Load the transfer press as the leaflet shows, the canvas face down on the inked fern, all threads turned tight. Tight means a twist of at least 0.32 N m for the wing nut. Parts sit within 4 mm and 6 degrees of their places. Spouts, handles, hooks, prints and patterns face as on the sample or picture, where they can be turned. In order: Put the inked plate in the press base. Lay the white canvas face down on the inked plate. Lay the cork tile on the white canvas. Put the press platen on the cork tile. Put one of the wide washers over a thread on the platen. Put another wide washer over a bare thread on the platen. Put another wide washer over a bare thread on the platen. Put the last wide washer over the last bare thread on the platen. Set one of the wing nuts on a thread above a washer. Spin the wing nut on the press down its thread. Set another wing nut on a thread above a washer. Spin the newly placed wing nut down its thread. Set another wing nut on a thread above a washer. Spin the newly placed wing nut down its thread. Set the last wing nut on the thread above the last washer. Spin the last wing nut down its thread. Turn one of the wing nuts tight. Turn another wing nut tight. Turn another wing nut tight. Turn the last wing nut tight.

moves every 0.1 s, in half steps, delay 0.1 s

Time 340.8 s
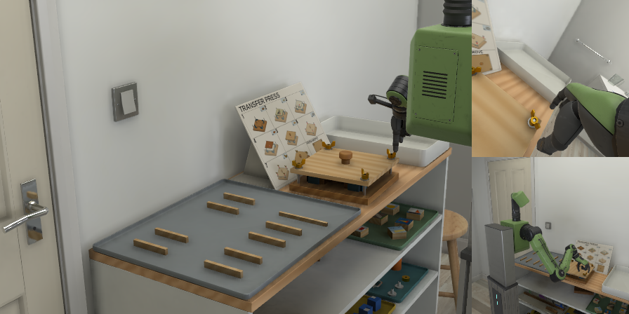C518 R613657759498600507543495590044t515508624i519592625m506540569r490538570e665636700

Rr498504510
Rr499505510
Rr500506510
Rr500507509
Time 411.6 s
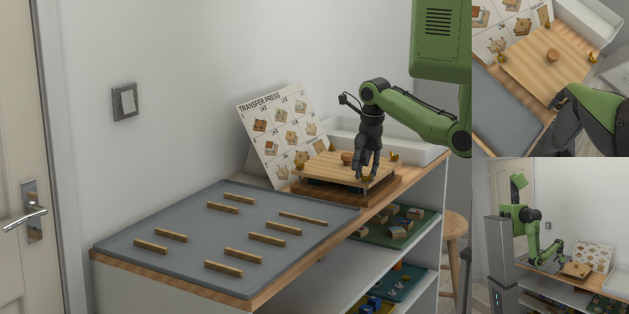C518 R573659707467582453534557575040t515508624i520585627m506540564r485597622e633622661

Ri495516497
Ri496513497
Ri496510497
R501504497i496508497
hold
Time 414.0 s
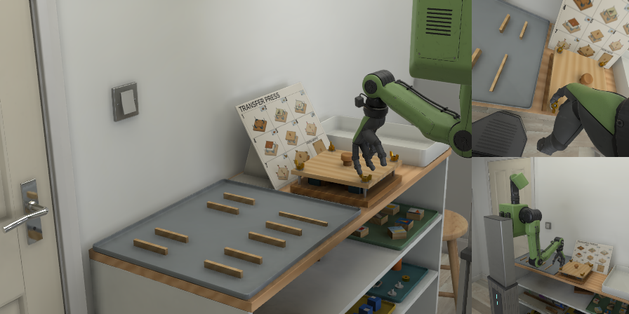C518 R584653704528587459451550572047t515508624i522599624m506540564r491582622e635622661

R502496499i499498501
R500500500500500500500
hold
hold
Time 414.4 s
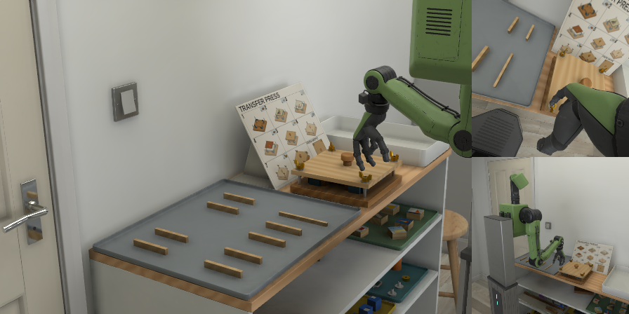C518 R585652704530587461448549570045t515508624i521596625m506540564r491582622e635622661

R504494513501500497500
R510488526505500496500
R510492532507502496500
R509500529505502494500
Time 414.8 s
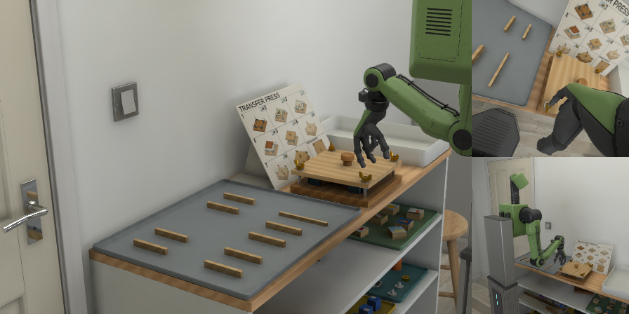C518 R586650709532588463450548572045t515508624i521596625m506540564r491582622e635622665

R505502517
hold
R500500500
hold
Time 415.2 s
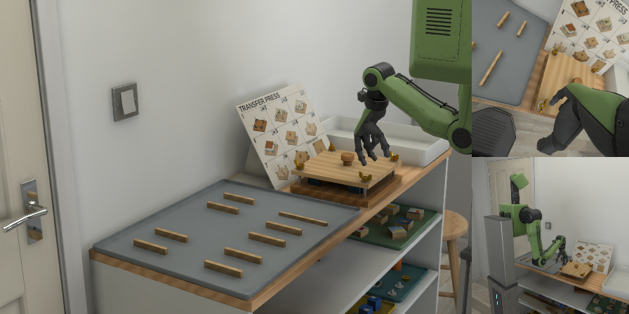C518 R587651711533587464451549572045t515508624i521596625m506540564r491582622e635622667

Rr498505500
Rr497509499
Rr498509499
Rr499506499
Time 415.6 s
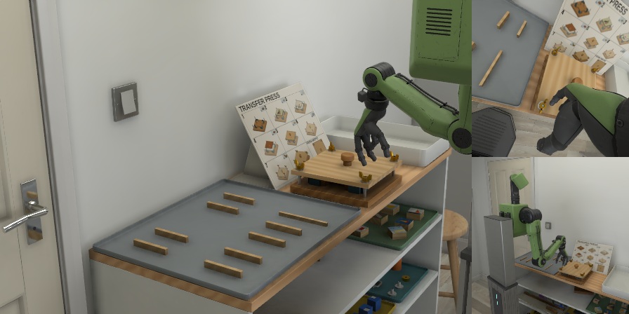C518 R587651711533587464451549572045t515508624i521596625m506540564r488590622e635622667

R500500500
hold
hold
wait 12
R493506483497500503500
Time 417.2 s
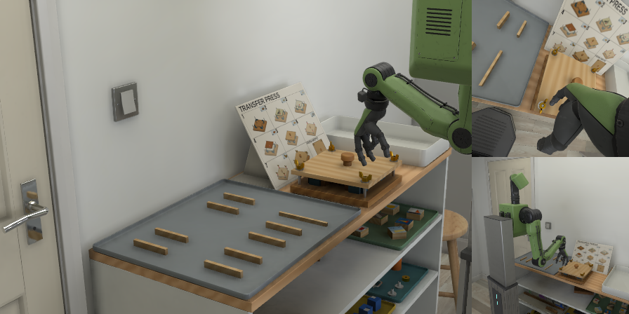C518 R587651711533587464451549572045t515508624i521596625m506540564r488592621e635622667

R487512466494498506500
R487518464493498504500
R490522474494500502500
R492526488494508502500
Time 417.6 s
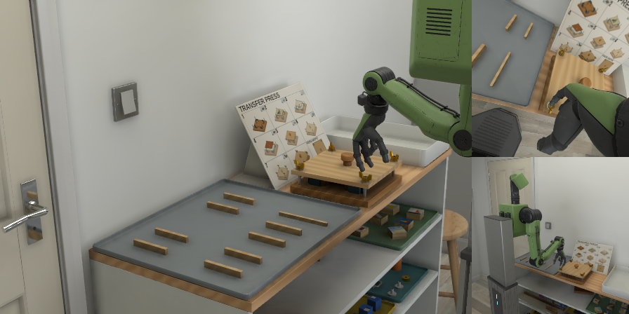C518 R584655704531586460449551570045t515508624i521596625m506540564r488592621e634622662

R492528496496516499500
R492524500496524501500
R489518499496534501500
R487512500497544503500
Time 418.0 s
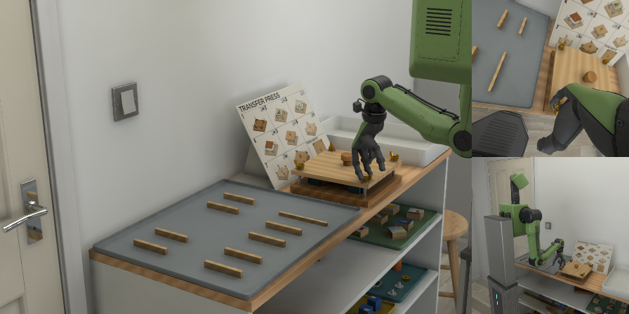C518 R582659704523585453461553576045t515508624i521596625m506540564r488592621e634622661

R485506500497552505500
R484500503497560505500
R485498505495562506500r500500501
R489498504497548503500r499500501
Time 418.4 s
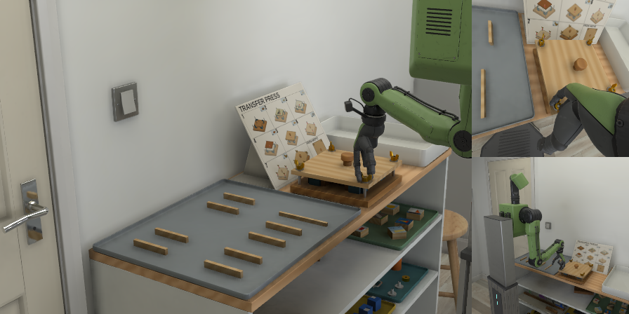C518 R578660704499584446493554584045t515508624i521596625m506540564r488593621e634622661

R492500502499532503500
R495500504499524503500r500499500
R495500504499522503500i498502500r501498499
R495500504498522501500i496504499r502497499
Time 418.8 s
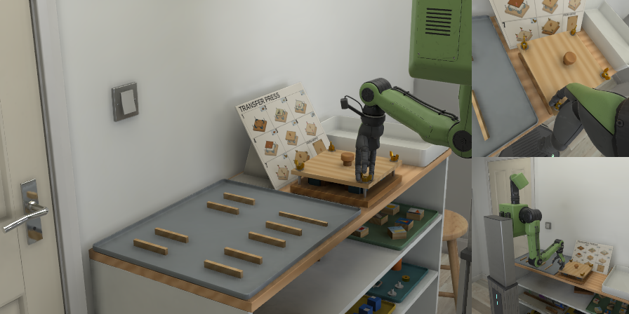C518 R576660705486583447509555583044t515508624i522594626m506540564r486594622e634622660

R497500503498524501500i495506499r503496499
R497500505499524503500i494508497r504494500
R499500504499522503500i492511496r505492501
R501500504498516501500i491511496r506488502
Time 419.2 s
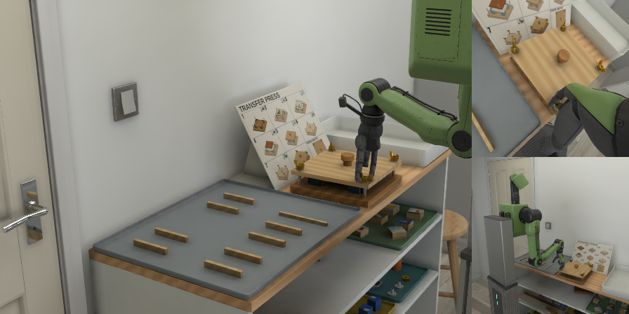C518 R574659706477583449521556580042t515508624i522591626m506540564r486596620e633622660

Ri491515496r507487502
Ri491517495r508486502
Ri491518495r508485501
Rr507483500
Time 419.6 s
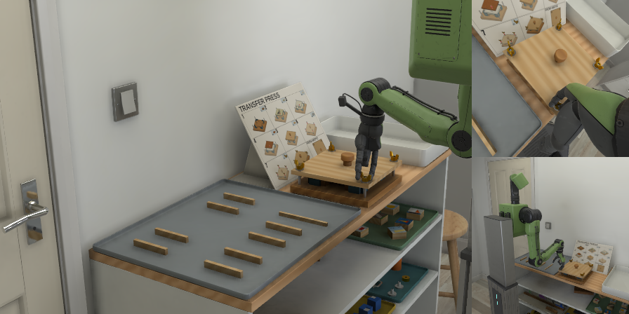C518 R575659706476583449523556580044t515508624i521593626m506540564r488595622e633622661

Ri491517494r507484499
Ri491514495r506485499
Ri491512495r506486499
Ri491512495r506487499
Ri491511496r506488499
Ri491514495
Ri491517495
R501502502498510501500i491518495r506489499
R499502504498518501500
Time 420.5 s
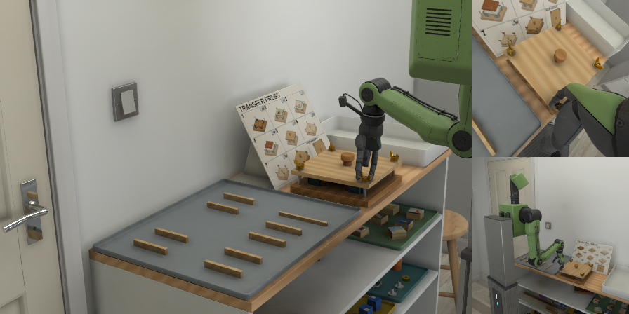C518 R574659706475583449523556580044t515508624i521593626m506540564r488595622e634622660

R498502507498522501500i490517494r506488499
R498502507496522501500i491514495r506486499
R500502506496522501500i491512495r506485499
R500502506498522501500i491510496r507482500
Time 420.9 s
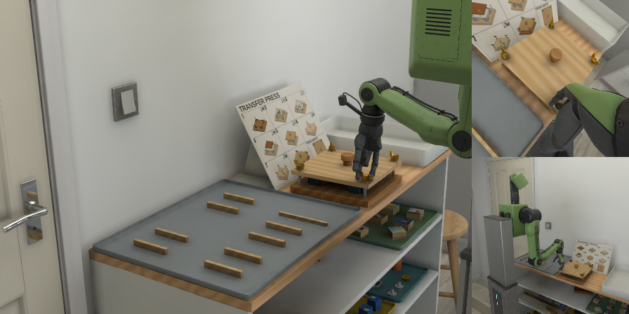C518 R573659707468582452533557576044t515508624i521594626m506540564r487596621e633622661

R501502504498516501500i491510496r507482500
hold
R502500499i491515496
Ri491518496
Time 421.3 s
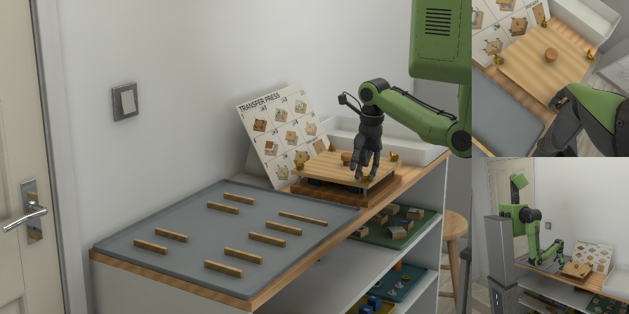C518 R573659708465582454537557573041t515508624i522588626m506540564r486595621e633622661

R504500499500500500500
R510502493501462497500i491518495
R520502483505420494500i491516495
R522498485506410492500r507483499
R520492490505422494500i493512495
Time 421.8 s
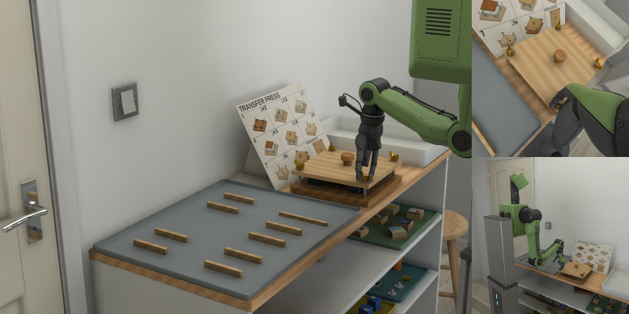C518 R576659705486584447509554583045t515508624i519596626m506540564r490590622e634622661

R517480493505436496500i496510496r502490499
R515470495508444498500i500505498r499497499
R513464496508456500500i505496501r494505500
R511468496506468498500i506491503r494512500
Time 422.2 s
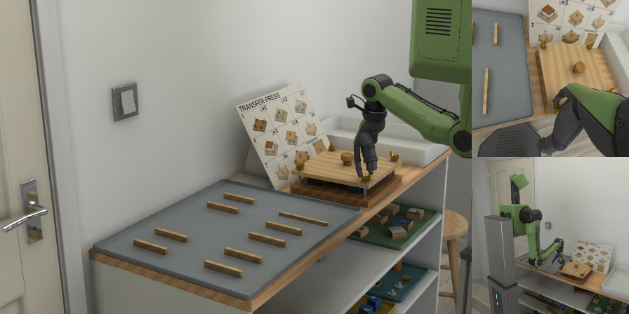C518 R581655704512586451472551582050t515508624i517605622m506540564r491582621e634622661

R506480498504482499500i503492503r497508500
hold
R500500500r501501500
hold
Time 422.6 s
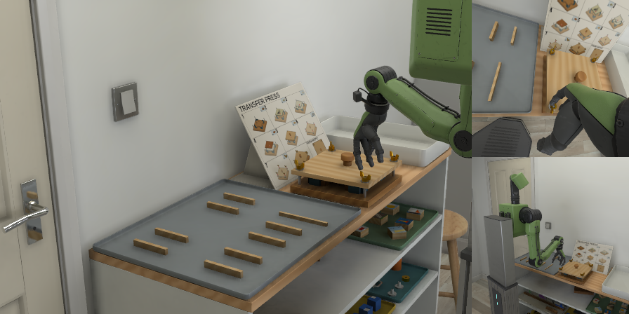C518 R582652704518587454463549579045t515508624i521596626m506540564r487593621e634622661

R499500498500500500500
hold
R493496504500496500500
R479486515500486500500
R460480527499474498500
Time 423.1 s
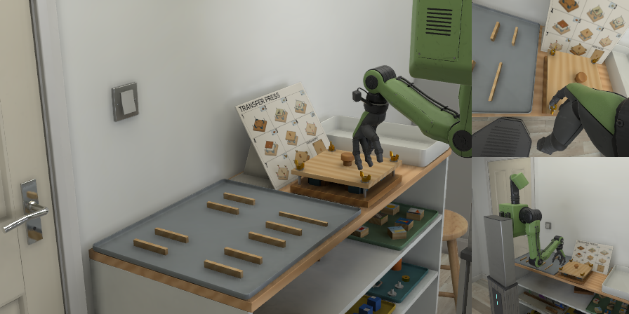C518 R581650705520587455460549577045t515508624i521596626m506540564r487593621e632622663

R443484541497462497500
R436488545496454495500
R440490542494454494500
R453492531494462495500
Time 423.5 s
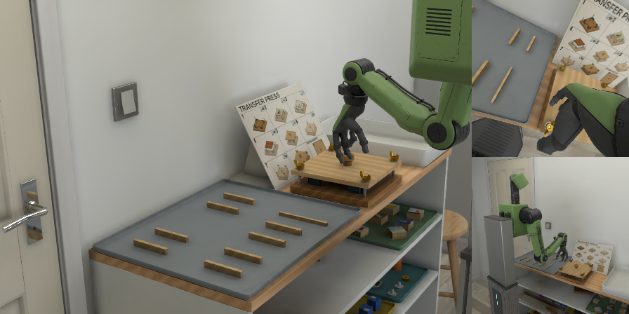C518 R569647714536585461440553560045t515508624i521596626m506540564r487593621e617619673

R467496523494474495500
R481498512497484497500
hold
R498500501
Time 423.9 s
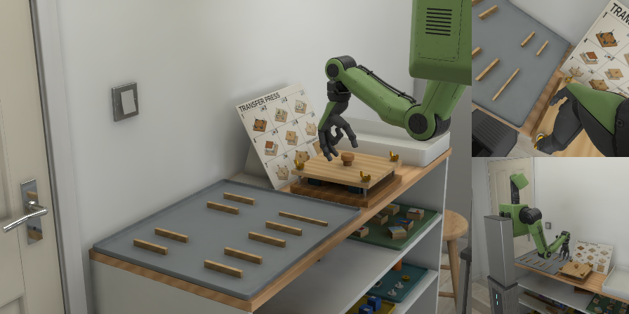C518 R565647717543583464434556550045t515508624i521596626m506540564r487593621e611616678

hold
hold
B500500497
B500500486
B500500470
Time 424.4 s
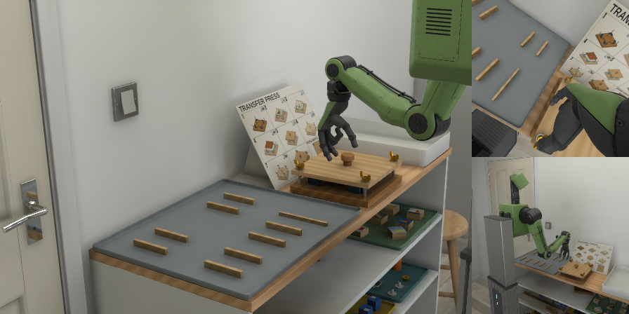C518 R566647718542583463435556551045t515508624i521596626m506540564r487593621e612616678

R502500499 B500500455
R504500501 B500500443
B500500434
B500500428
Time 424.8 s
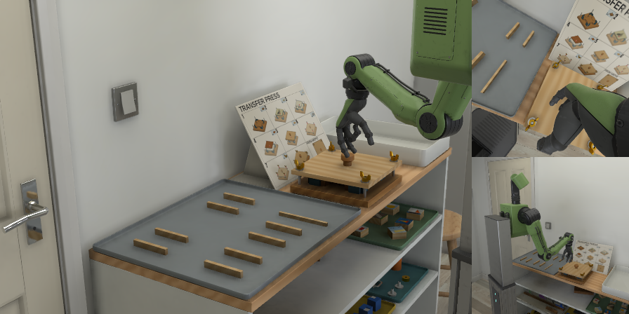C518 R583647725536583457444556561045t515508624i521596626m506540564r487593621e622616678

B500500428
B500500432
B500500440
B500500450
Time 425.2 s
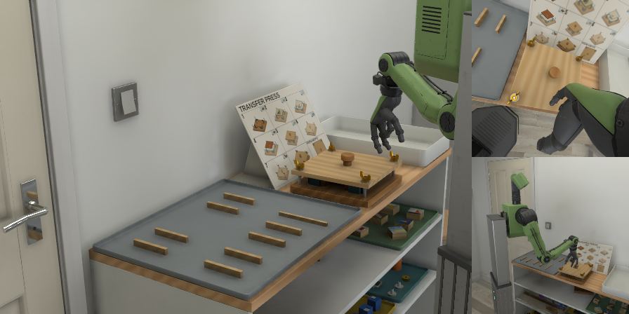C518 R606647730527583451457556571045t515508624i521596626m506540564r487593621e634616676

B500500464
B500500481
R498500501
R498500501500498500500
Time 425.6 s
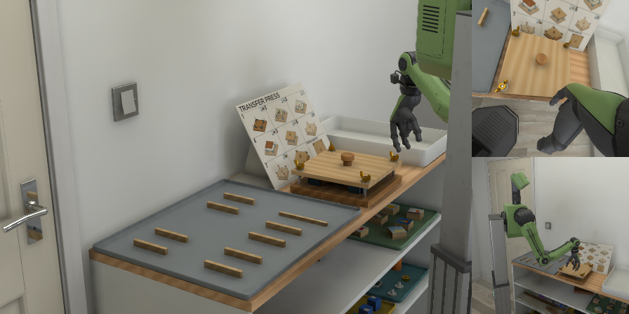C518 R614647730523583449462556574045t515508624i521596626m506540564r487593621e639616675

R498500501
hold
hold
R495496506500486500500
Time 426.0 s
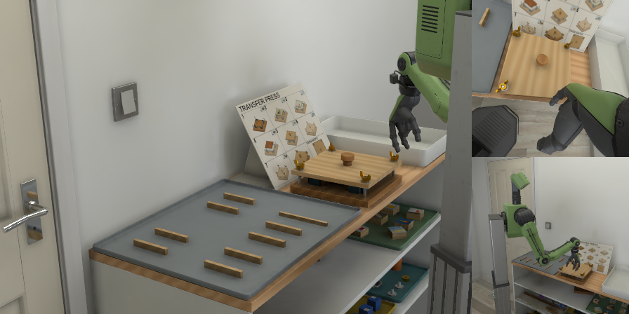C518 R613647730524583449461556573045t515508624i521596626m506540564r487593621e638616675

R491492511501468502500
R488492516503452501500
R491494518503440501500
R494496521504428501500
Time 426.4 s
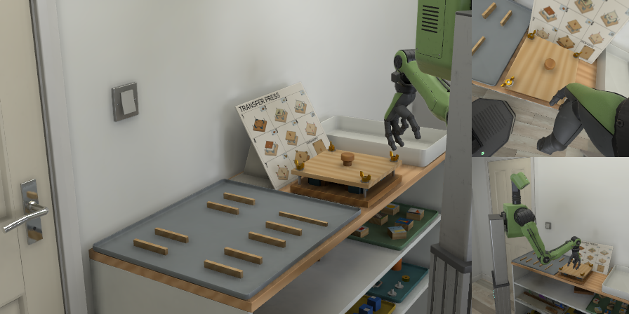C518 R612645734540584463436555554045t515508624i521596626m506540564r487593621e635615678

R496496522504422501500
R494498523504418501500
R493498525504416501500
R494500527504416501500
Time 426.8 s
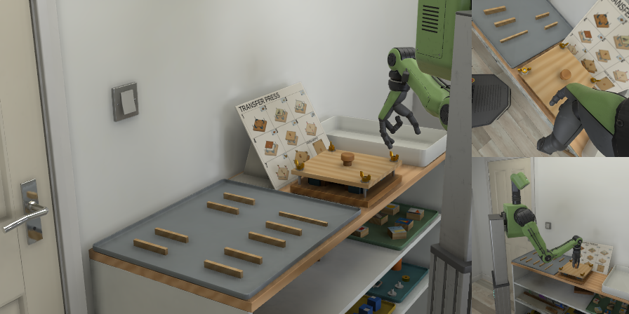C518 R611645741553585495416553509045t515508624i521596626m506540564r487593621e632613681

R494500529506418500500
R495502531506416500500
R495502531506416500500
R493502531506416498500
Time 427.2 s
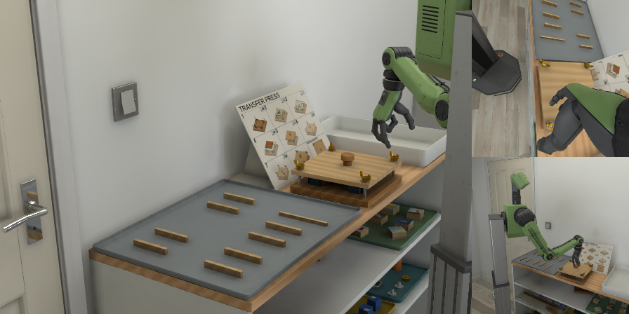C518 R610645748548584526422554467045t515508624i521596626m506540564r487593621e630611683

R493504531506416498500
R493506531506416498500
R494504533508418498500
R491504532508418500500
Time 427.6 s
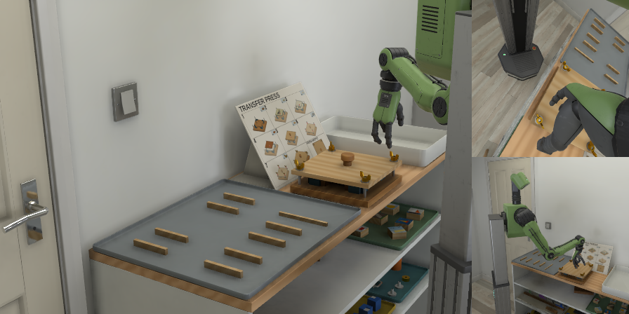C518 R608646756524582552455557431045t515508624i521596626m506540564r487593621e630609686

R492506530508418498500
R496508526508426498500
R496508522506438498500
R498508515505452496500
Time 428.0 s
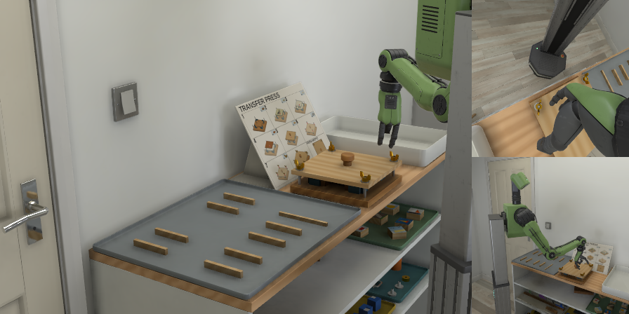C518 R605648761494579561496561421045t515508624i521596626m506540564r487593621e630609687

R502508512504466499500
R504506505502482499500
hold
R500500500500500500500
